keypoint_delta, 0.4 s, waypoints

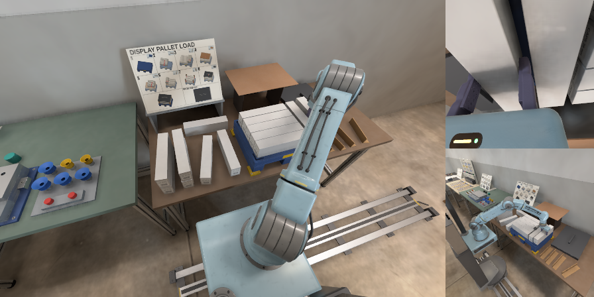R 448 594 665, -1 100 -1, -96 -1 -29, 49. Base. Camera 771, 0 80 60, 100 0 0

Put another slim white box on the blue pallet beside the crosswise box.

R486513495491500498510501503 B500500500
